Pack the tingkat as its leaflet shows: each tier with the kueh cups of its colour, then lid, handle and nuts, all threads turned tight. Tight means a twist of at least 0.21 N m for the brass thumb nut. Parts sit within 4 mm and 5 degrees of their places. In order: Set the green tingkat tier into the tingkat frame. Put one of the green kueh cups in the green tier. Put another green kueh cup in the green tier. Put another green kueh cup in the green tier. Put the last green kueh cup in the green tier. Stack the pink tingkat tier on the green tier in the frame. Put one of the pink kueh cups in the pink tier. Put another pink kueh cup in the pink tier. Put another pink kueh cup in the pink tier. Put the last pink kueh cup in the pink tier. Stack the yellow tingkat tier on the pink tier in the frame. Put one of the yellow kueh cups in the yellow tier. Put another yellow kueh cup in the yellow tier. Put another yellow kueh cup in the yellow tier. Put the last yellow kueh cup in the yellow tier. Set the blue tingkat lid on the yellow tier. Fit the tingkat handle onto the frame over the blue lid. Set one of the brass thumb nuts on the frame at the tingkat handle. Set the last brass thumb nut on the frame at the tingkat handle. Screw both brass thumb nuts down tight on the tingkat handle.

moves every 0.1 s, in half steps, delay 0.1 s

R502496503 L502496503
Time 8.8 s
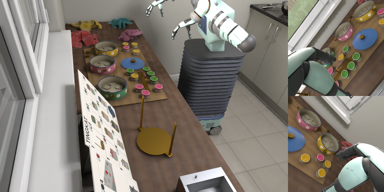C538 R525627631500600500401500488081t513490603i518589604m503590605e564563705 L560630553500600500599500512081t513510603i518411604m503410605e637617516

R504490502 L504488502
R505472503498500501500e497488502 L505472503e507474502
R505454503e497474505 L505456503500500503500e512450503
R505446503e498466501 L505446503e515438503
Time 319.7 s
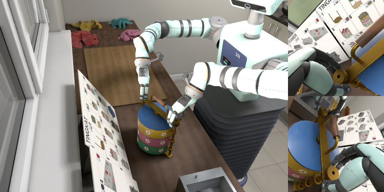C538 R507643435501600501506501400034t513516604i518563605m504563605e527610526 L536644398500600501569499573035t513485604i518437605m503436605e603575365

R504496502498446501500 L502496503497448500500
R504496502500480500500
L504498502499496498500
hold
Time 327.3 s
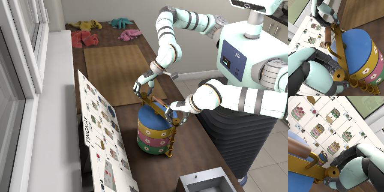C538 R506644435500600500402500480021t513522604i518555605m503555605e533587514 L536644398500600500584500446020t515478604i518444606m503446605e621586355

Lt498489498i499513496
Rt501512497i500491498m501496499
Rt500506499i500496499m501498499 Lt499494498i500506498m500502499
Rt499500500i499500500m499500500 L504496502t500500499i500499500m500499500
R504496502502498499500t500499500i499501500m499501500 L505496503499498498500t500501500i500499500
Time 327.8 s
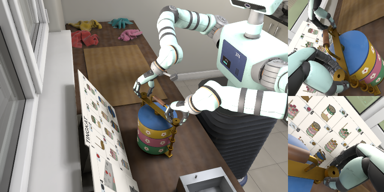C538 R506644435500600500401500484021t513522604i518555606m503555605e534587513 L536644398500600500582500443021t515479604i518444606m503446605e621585355

Rt500499500i500501500m500502500 Lt500502500i500499500m500499500
R502496503499492498500t500498500i500502500m500502500 L504496502500492500500t500502500i500499500m500498500
R502496503497482500500t500497500i500502500m500503500 L502496503500482500500t500503500i500498500m500498500
R504496505500460500500t500495500i500505500m500506500 L504496505499460498500t499505500i500493499m500492499
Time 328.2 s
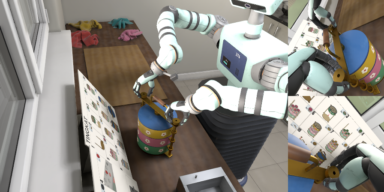C538 R507643435501600501402501481025t513520604i518558606m503558605e533587514 L537644397500600500584500446026t515481604i518441606m503444605e621585355

R504498505500432500500m501505500 L502498503499434498500t499503501m500493500
R501498504499414498500t500498500m501503500 L501498504500418500500t498502500i500497499m500495500
R501498504499408498500 L499496506500412500500m500499500
R501498504498406501500 L498494504498410501500t499500500i500502500
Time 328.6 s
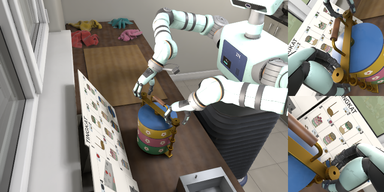C538 R507643435501600501421501439035t512516604i518562606m503563605e529594524 L537644397501600500599499487036t514485605i518435605m503437605e621583356

R501498504497406500500 L498496501498410501500e440474524
R501496504499406498500 L501496502500408500500
R501498504500408500500 L502496503500410500500
R501498502498408501500 L501496502497410500500
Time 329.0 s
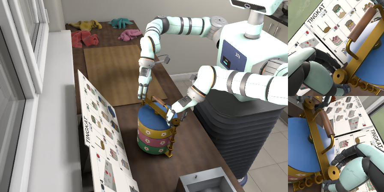C538 R507643435500600501480501402035t512516604i518563606m503563605e526605529 L537644398501600501585499553035t513485605i518437605m503437605e609578361

R502498503497406500500 L501498502499410498500e423456563
R502498503499426498500 L502496503499430498500
R504498502500466500500 L504496502497466500500
R506496501500492503500
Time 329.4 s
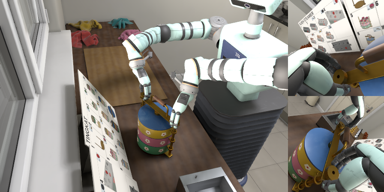C538 R507644435501600500543500410035t512516604i518563606m503563605e529611518 L536644398500600500539500592035t513485605i518437605m503437605e596569372

hold
R502496503 L502496503
hold
Rt500504500i500496500m500497500 Lt500497500i500503500m500502500
